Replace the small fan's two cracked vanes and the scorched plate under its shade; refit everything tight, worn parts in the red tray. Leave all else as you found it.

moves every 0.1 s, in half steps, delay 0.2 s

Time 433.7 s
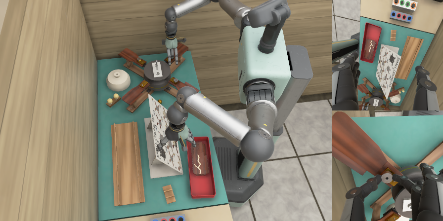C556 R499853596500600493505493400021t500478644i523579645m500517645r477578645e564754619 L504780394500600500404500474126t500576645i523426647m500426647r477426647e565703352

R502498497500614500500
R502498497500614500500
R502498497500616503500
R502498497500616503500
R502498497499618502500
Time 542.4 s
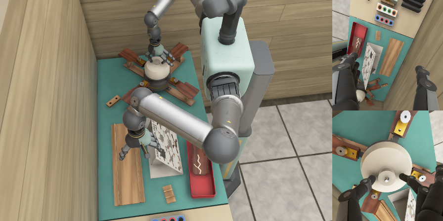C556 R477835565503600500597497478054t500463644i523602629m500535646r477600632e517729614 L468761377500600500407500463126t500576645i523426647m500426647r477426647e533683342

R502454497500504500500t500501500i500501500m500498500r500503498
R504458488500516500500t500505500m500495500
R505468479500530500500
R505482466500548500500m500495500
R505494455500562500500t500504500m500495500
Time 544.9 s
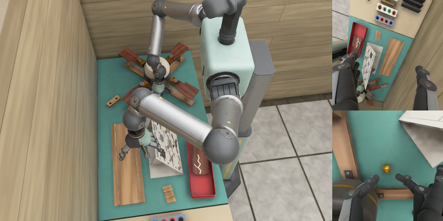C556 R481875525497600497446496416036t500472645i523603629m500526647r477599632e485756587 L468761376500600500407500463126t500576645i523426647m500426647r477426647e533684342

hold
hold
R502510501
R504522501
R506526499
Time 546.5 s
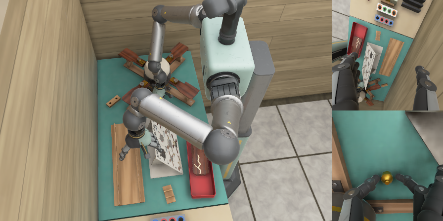C556 R481885525497600497446496416035t500473645i523603629m500525647r477599632e485762584 L468761376500600501407500463126t500576645i523426647m500426647r477426647e533684342

Rt500505500m500494500
Rt500501500m500497500
Rt500505498i500498502m500489496r500502498
Rt500511495i500494505m500481492r500499501
Rt500516493m500476489r500496503
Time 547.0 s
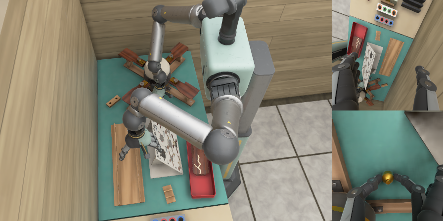C556 R481885525497600497446496416024t500478645i523603629m500520647r477599632e485762584 L468761376500600500407500463126t500576645i523426647m500426647r477426647e533683342

Ri500494505m500477490r500494505
Rt500515494i500494505m500477490r500494505
R502498501i500494505r500493505
Ri500493505r500496503
Ri500493504r500498501
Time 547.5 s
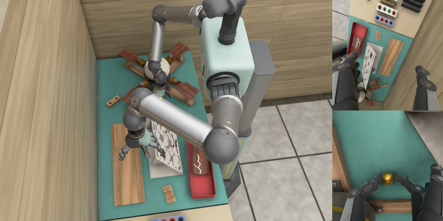C556 R481885525497600497446496416020t500480644i523594636m500518646r477591638e485762584 L468761376500600500407500463126t500576645i523426647m500426647r477426647e533684342

R502498501
Ri500494503
Ri500493504r500497502
R502496501i500493504r500495503
R502490501
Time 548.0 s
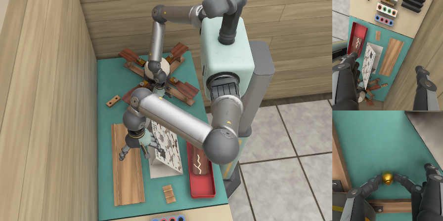C556 R481885525497600496446496416020t500480644i523585641m500518646r477589640e485762584 L468761376500600500407500463126t500576645i523426647m500426647r477426647e533684342

R502486501i500497501r500498501
R502482501
R502470501i500498500r500499500
R502452501
R502434501r500498501
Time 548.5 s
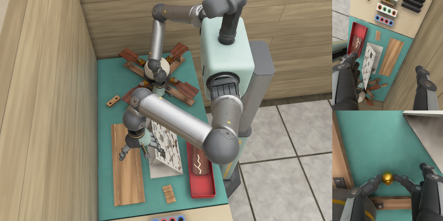C556 R481881525497600496446495416020t500480644i523578645m500518646r477584643e485759586 L468761376500600500407500463126t500576645i523426647m500426647r477426647e533684342

R503420502r500496502e496454519
R502412501e494448518
R502410501500498500500e498450516
R502408504501488498500e500446520
R502410511501474498500e504444518
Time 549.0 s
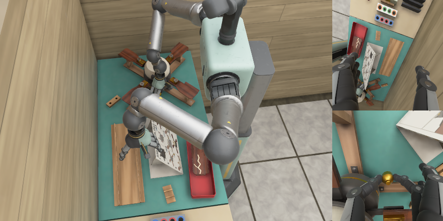C556 R481862525497600496446495416020t500480644i523577645m500518646r477580644e485750590 L468761376500600500407500463126t500576645i523426647m500426647r477426647e533684342

R498410516501460498500e510440524
R499410522501444498500e519442528
R499412526501434498500e525442530
R499416529500426500500e529444531
R499430529500424500500
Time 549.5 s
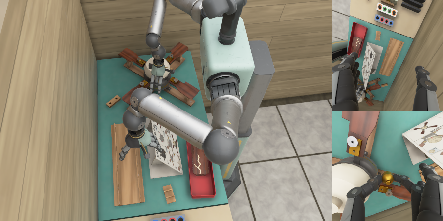C556 R480835530499600496486496401020t500480644i523577645m500518646r477580645e490732599 L468761376500600501407500463126t500576645i523426647m500426647r477426647e533683342

R499444529501424498500
R497462528501424498500
R497480528501422498500
R497492528501424498500
R499498529500424500500e517496510
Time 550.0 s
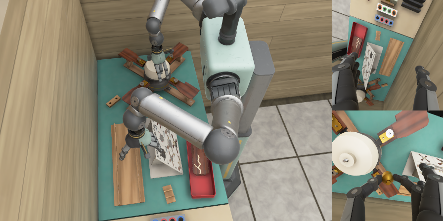C556 R480822537502600496555495417020t500480644i523577645m500518646r477580645e499724605 L468761376500600500407500463126t500576645i523426647m500426647r477426647e533684342

R499500529500422500500e514494508
R500500527500424500500e513496507
R500498527500424500500e513494507
R499498529500422500500e512498504
R497498528500424500500
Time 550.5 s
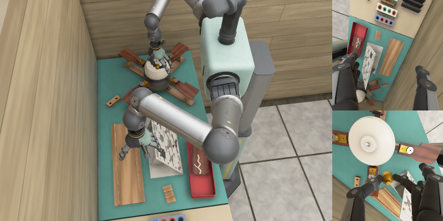C556 R479822544504600498594495466020t500480644i523577645m500518646r477580645e503724607 L468761376500600500407500463126t500576645i523426647m500426647r477426647e533684342

R499500526500424500500
R499498529500424500500
R501498530501422498500
R500498527500422500500
R500498527500422500500e515498506
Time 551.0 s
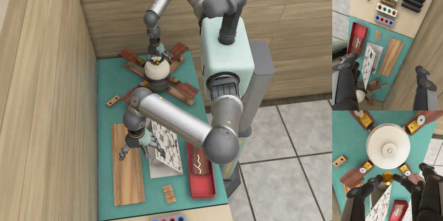C556 R478822553504600501590495543020t500480644i523577645m500518646r477580645e508724611 L468761377500600500407500463126t500576645i523426647m500426647r477426647e533684342

R500498527500422500500e515494506
R497498528500424500500
R499500529500424500500
R500500527500424500500
R500498524500428500500
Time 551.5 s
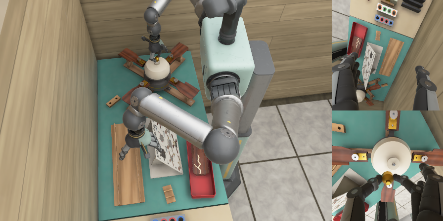C556 R477822560503600503546496589020t500480644i523577645m500518646r477580645e513724613 L468761377500600500407500463126t500576645i523426647m500426647r477426647e533683342

R499498522500438500500
R500498517502452501500
R502498511502470501500
R502498504500484500500
hold
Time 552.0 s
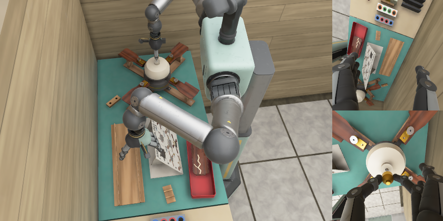C556 R476822566500600504490495599020t500480644i523577645m500518646r477580645e520726615 L468761377500600500407500463126t500576645i523426647m500426647r477426647e533683342

hold
hold
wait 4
R502514497501484498500
R502526494502470497500
R502528494504470498500e469496488
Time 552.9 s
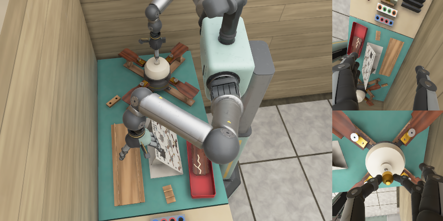C556 R476822566500600504486496599020t500480644i523577645m500518646r477580645e519726615 L468761377500600500407500463126t500576645i523426647m500426647r477426647e533683342

R500522497504478498500
R501510498501488498500
hold
R504498501
hold
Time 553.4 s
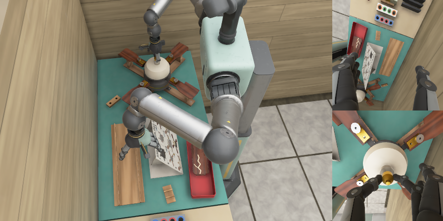C556 R476828565501600507467494594020t500480644i523577645m500518646r477580645e514725613 L468761377500600500407500463126t500576645i523426647m500426647r477426647e533683342

hold
R500502500
R500508500
R503508500
R503504500
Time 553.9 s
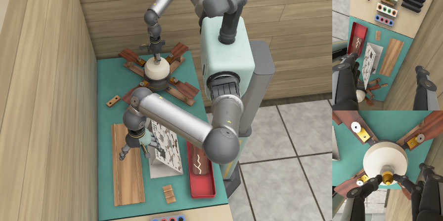C556 R476829565501600506467494594020t500480644i523577645m500518646r477580645e514726613 L468761377500600500407500463126t500576645i523426647m500426647r477426647e533683342

R503502500
R503504500
R501504498
R501504498
R503498500
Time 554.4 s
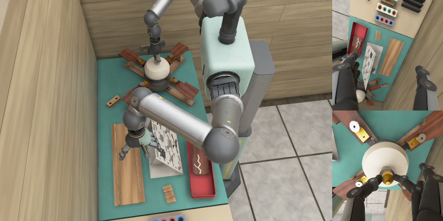C556 R476831565501600507467494594020t500480644i523577645m500518646r477580645e514726613 L468761377500600500407500463126t500576645i523426647m500426647r477426647e533683342

R501496498
hold
hold
hold
hold
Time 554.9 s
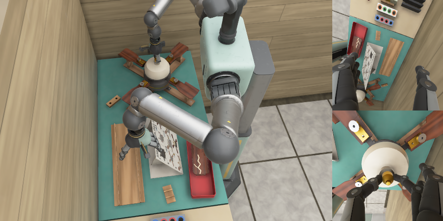C556 R476831565501600507467494594020t500481644i523577645m500519646r477580645e514726613 L468761377500600500407500463126t500576645i523426647m500426647r477426647e533683342

R501498498500548500500
R500498500500598503500
R502498501500616503500
R502498501500620500500e500500500
R502498501500620500500
R503498502500616500500t500514495m500476489r500499500
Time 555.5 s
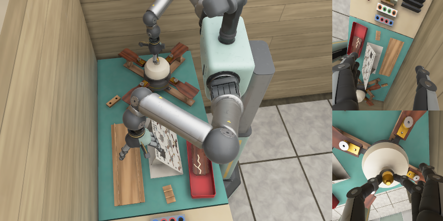C556 R476831566504600505534494594020t500481644i523577645m500519646r477580645e514727613 L468761377500600500407500463126t500576645i523426647m500426647r477426647e533683342

R503498502502618501500
R504498501502618501500
R504498501499618502500
R504498501499616502500e521500508 Le498498503
R506498499500616500500
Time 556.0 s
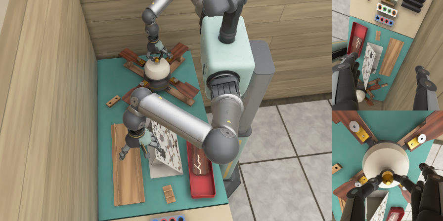C556 R476831566506600498599494513020t500480644i523577645m500518646r477578645e519729615 L468761377500600500407500463126t500576645i523426647m500426647r477426647e533683342

R506498499500616500500
R507498497500618500500
R507498497502620501500
R507498497500618500500
R507498497500616500500
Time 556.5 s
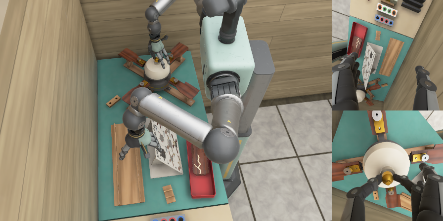C556 R477831566502600493566494425020t500480644i523577645m500518646r477578645e524729617 L468761377500600500407500463126t500576645i523426647m500426647r477426647e533683342

R506498495500618500500
R506498495500616500500
R506498495500616500500e491496499 Le498498503
R505498494500618500500e481494496
R504498495502618501500
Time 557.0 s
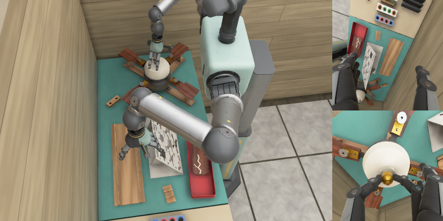C556 R477831566495600495463494407020t500480644i523577645m500518646r477578645e528730618 L468761377500600500407500463126t500576645i523426647m500426647r477426647e533683342

R504498495502618501500
R504498495500618500500
R504498495499614502500t500511496m500482493r500499500
R502498497500586500500t500504499m500493498r500499500
R502498497500554500500t500499500m500499500r500501500e479494495
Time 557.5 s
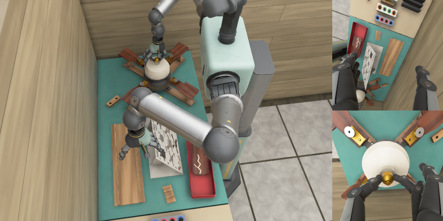C556 R477831566494600502401494491020t500480644i523577645m500518646r477578645e523730616 L468761377500600500407500463126t500576645i523426647m500426647r477426647e533683342

R502498497500526500500m500500499r500501500
R502498497t500499500m500500499
Rt500499500
Rt500497500i500503499m500501500r500503499
R503498500500492500500
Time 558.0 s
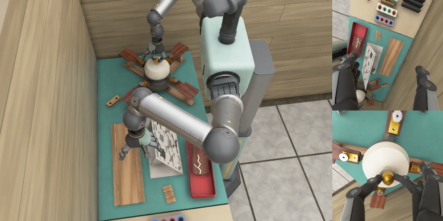C556 R477831565495600504407494536025t500479644i523577645m500521646r477579645e519729615 L468761377500600500407500463126t500576645i523426647m500426647r477426647e533683342

R504498501500452500500t500498500r500502499
R504498501500410500500
R506498502500390500500
R504498501500386500500i500505498r500504498
R502500501500386500500t500499500i500510494r500510494
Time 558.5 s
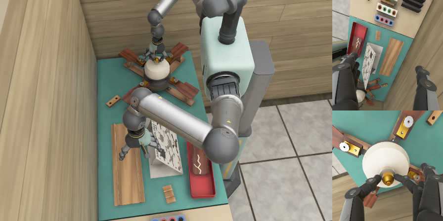C556 R477831565494600503400494503028t500476644i523580644m500522646r477581644e522730616 L468761376500600500407500463126t500576645i523426647m500426647r477426647e533683342

R500500503500384500500i500512493m500501500r500512493
R500498503500386500500i500513491r500513491e505494504
R502498501500386500500i500510493r500511492
R502498501500386500500i500509494r500508493
R502500501501386498500r500505496
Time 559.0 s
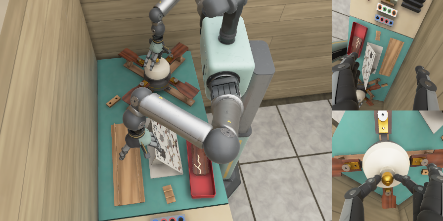C556 R477831565495600496459494409030t500475645i523594636m500523646r477595635e527730618 L468761377500600500407500463126t500576645i523426647m500426647r477426647e533683342

R500498500501384498500i500504497
R500498500500386500500
R500498500500384500500e476494495
R503498500500384500500
R501498498500386500500
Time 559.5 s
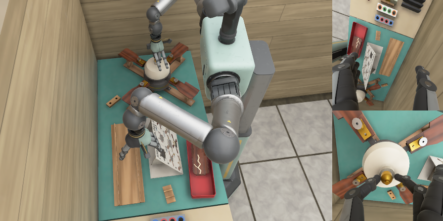C556 R477831566501600493560494420030t500475645i523602630m500523646r477602630e524729617 L468761377500600500407500463126t500576645i523426647m500426647r477426647e533683342

R503500500501388498500
R502498501501388498500r500500499e469492492
R502498501500386500500r500501499
R501498498498386499500r500501499
R503500500500386500500e479496492
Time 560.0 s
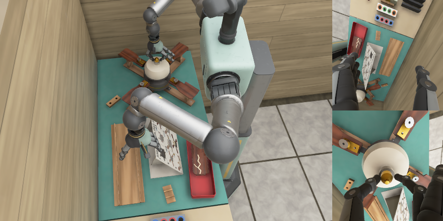C556 R477831566506600498599494514030t500475645i523602630m500523646r477601630e518728615 L468761377500600500407500463126t500576645i523426647m500426647r477426647e533683342

R503498500500386500500
R501498498500386500500
R503498500501386498500e489494495 Le498498503
R503498500501386498500
R501498498500388500500
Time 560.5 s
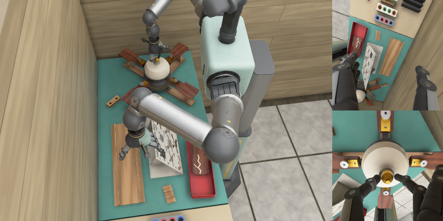C556 R477831566505600504545494589030t500475645i523602630m500523646r477602629e515727614 L468761377500600500407500463126t500576645i523426647m500426647r477426647e533683342

R503500500498392499500t500501500m500499500
R503500500498418499500t500504500m500496500
R503498500500446500500e501496498
R502498501500474500500t500504500m500496500
R500498500500492500500t500504500m500501500
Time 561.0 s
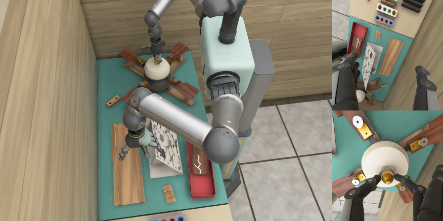C556 R477831566499600506448494585027t500477645i523602630m500521646r477602629e516727614 L468761377500600500407500463126t500576645i523426647m500426647r477426647e533683342

R503498500t500505499m500492498r500499501
Rt500510496i500497503m500484494r500494505
R502500501500508500500t500515494i500493506m500476490
R503500500500548500500i500492506r500494505
R503498500500592503500t500515494i500493506m500477490r500494505
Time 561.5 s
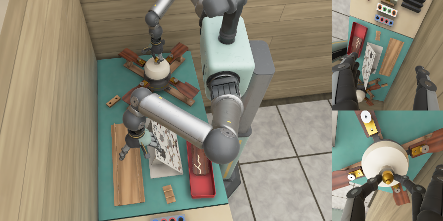C556 R476831566499600507442494581022t500479644i523601631m500519646r477599632e515727614 L468761377500600500407500463126t500576645i523426647m500426647r477426647e533683342

R503498500500610503500i500494505r500493505e489498495 Le498498503
R503498500500616500500i500493504r500493505
R503498500500614500500i500495503r500493504
R504498501500616500500i500498501r500493504
R504498501502616501500r500494504e506500505
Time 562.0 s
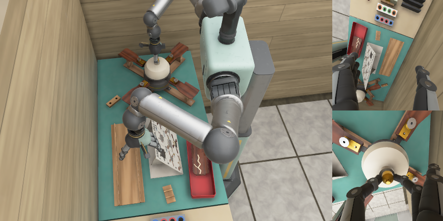C556 R476831566504600505515494599021t500480644i523591639m500519646r477591638e514727613 L468761377500600500407500463126t500576645i523426647m500426647r477426647e533683342

R506498499502616501500r500494503
R506498499500616500500
R506498499500614500500
R506498499500616500500r500497501
R507498497500614503500e519500508
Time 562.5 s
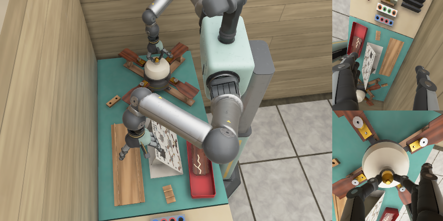C556 R476831566507600498597494523021t500480644i523584643m500518646r477581644e518728615 L468761377500600500407500463126t500576645i523426647m500426647r477426647e533683342

R505498496502616501500
R505498496500616500500
R505498496499614502500
R505498496499614502500
R505498496500616500500
